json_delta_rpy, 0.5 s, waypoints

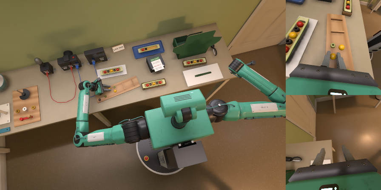R 324 -585 187, 5 -57 -82, -100 -10 0, 57. L 492 367 26, 1 -71 -71, -100 -1 0, 21. Base. Camera -87 204 1461, 31 -5 -95, -23 -97 -2

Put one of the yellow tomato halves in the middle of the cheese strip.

{"right": {"position": {"x": -0.1, "y": 0.2, "z": 0.2}}, "left": {"position": {"x": 1.8, "y": -1.7, "z": 28.0}, "grip": 0.16}}
